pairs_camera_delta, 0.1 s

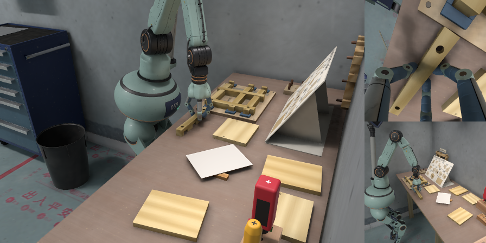R 68 -23 1265, 2 87 49, 85 24 -46, 27, tips 0 -24 147, 16 13 144, -16 12 144. Base. Camera 620, -2 -87 -48

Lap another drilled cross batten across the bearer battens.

position x=+0 y=-12 z=-7 grip=-15 thumb thumb_x=+0 thumb_y=+16 thumb_z=-6 index index_x=-9 index_y=-12 index_z=-5 middle middle_x=+9 middle_y=-10 middle_z=-4 | base forward=+0 left=+0 turn_left=+0.0
